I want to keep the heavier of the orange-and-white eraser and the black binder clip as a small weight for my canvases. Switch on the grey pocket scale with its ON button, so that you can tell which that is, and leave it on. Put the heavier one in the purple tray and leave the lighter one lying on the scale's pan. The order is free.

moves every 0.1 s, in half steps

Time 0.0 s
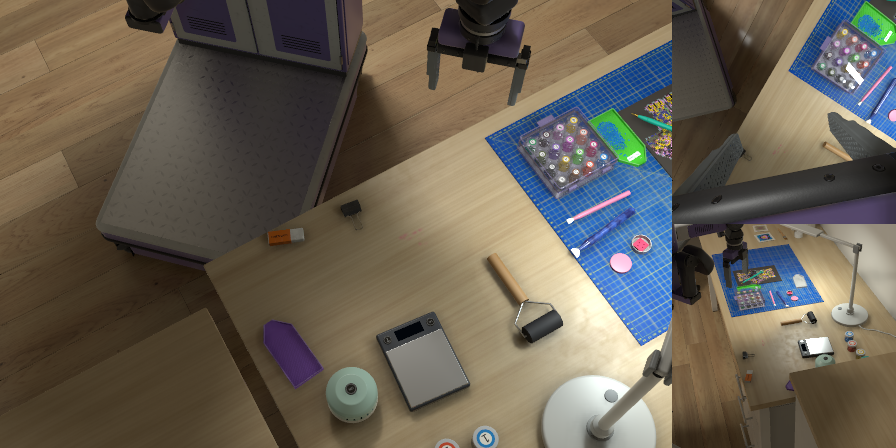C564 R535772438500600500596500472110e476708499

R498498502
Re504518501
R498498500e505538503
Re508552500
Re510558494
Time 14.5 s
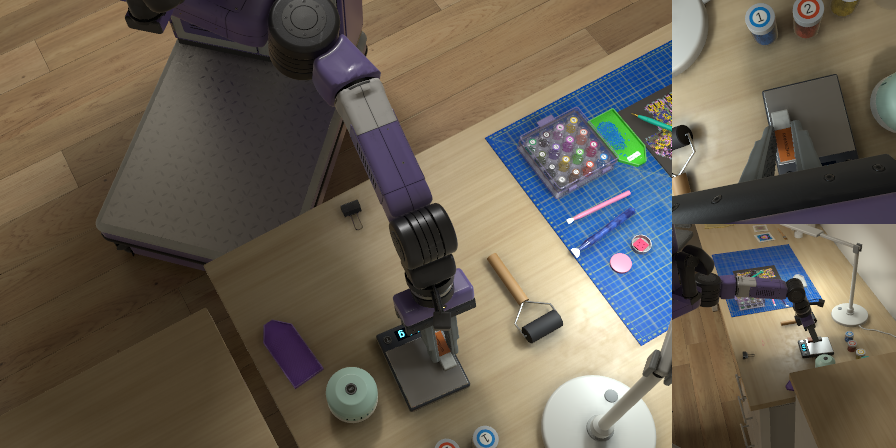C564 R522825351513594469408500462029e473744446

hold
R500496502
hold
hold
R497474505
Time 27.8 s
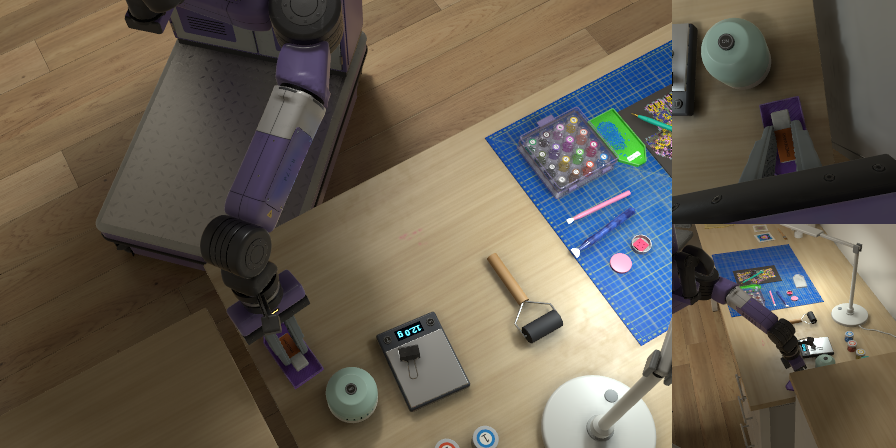C564 R462827353520594472418500443021e475738449

R498520502
R498512502
R498506502500502500510
R498500502500502500506
hold
hold
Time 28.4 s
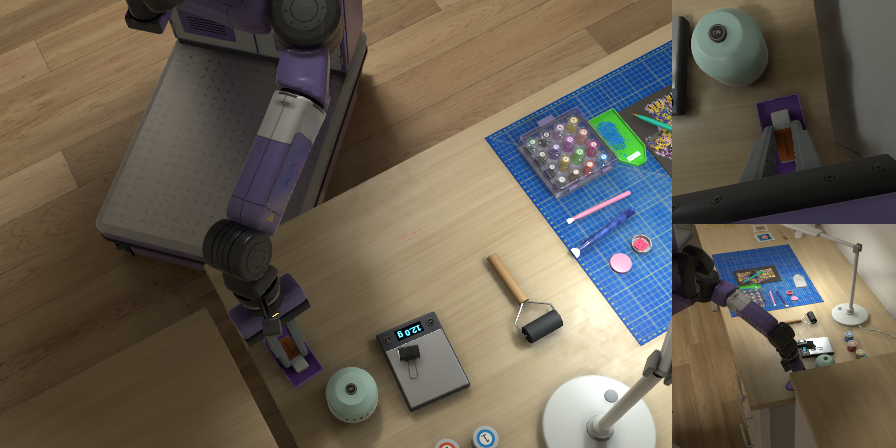C564 R462830353519594472417500444021e474740449

R500496500
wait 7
R498498502
hold
hold
hold
R498472502
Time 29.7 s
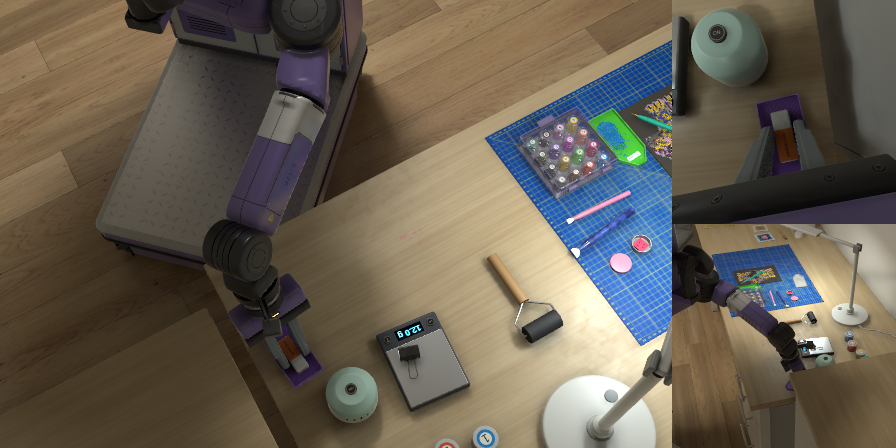C564 R462830353519594472417500444027e474740449

R499448506500500500533
R509430524502500502500
R516424547503500503500
R523426562505500503500
R524438569507500506500
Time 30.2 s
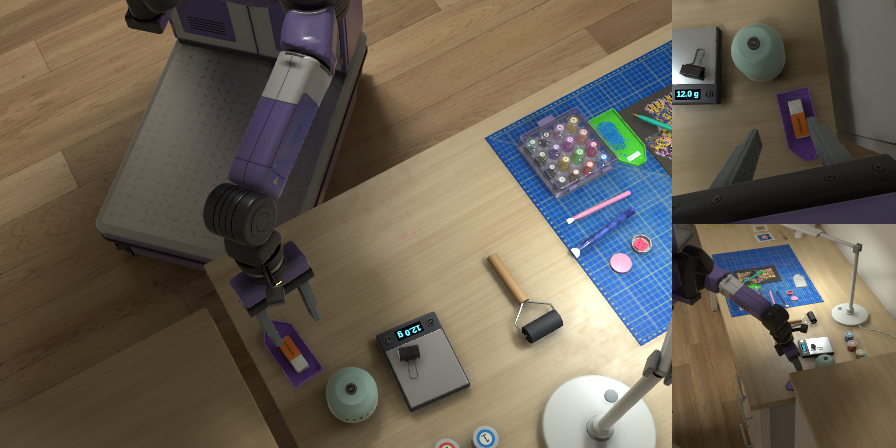C564 R465813361518595474417500444060e478729459

R522456558507500504500
R514470540
R505484522
R500492508502500502500
hold
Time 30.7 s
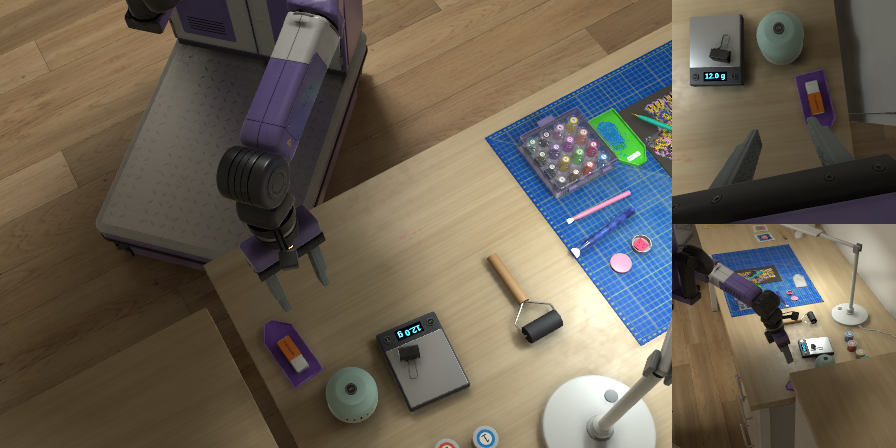C564 R469806371515596477417500444060e479723467

R500498500
hold
hold
hold
hold
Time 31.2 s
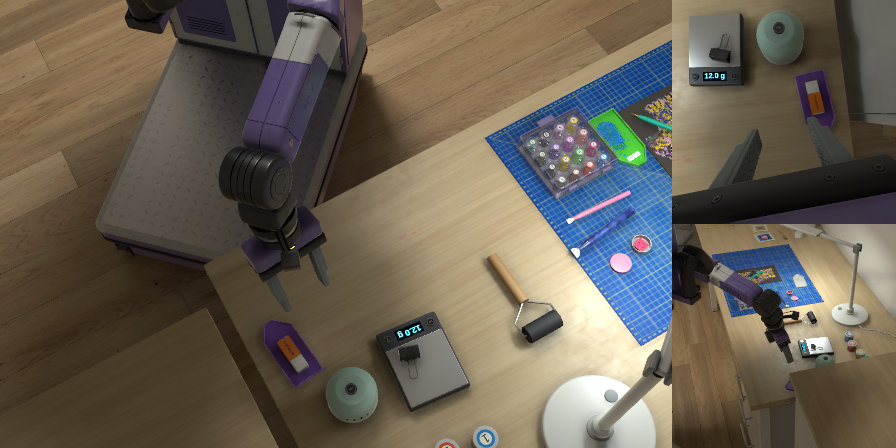C564 R469806371515596477417500444060e479723467

hold
hold
hold
hold
hold
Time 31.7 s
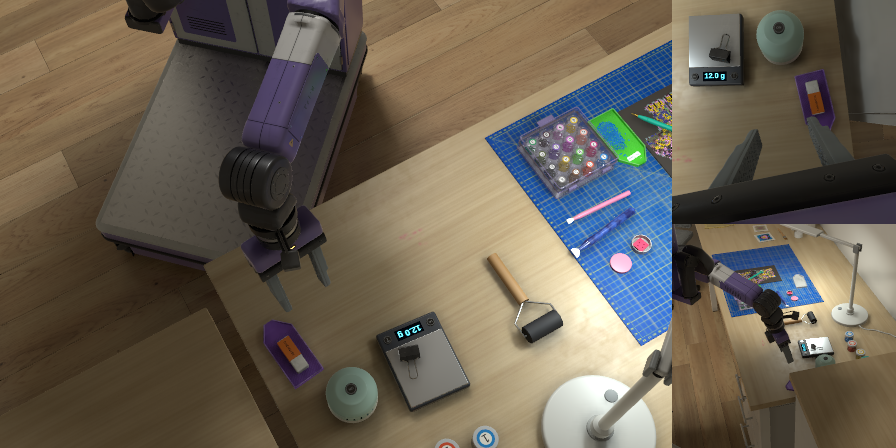C564 R469806371515596477417500444060e479723467

done
